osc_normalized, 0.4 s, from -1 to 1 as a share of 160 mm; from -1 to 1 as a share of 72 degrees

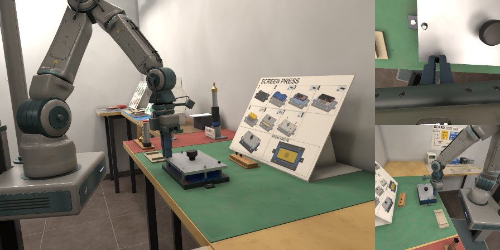R 403 21 57, 1 -1 -100, 44 -90 1, 7. Base. Camera 430 -882 283, 4 99 -16, 100 -5 -6

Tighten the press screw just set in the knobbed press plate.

[-0.006, 0.006, 0.000, 0.002, 0.007, 0.192, 0.60, 0.000, 0.000, 0.000]
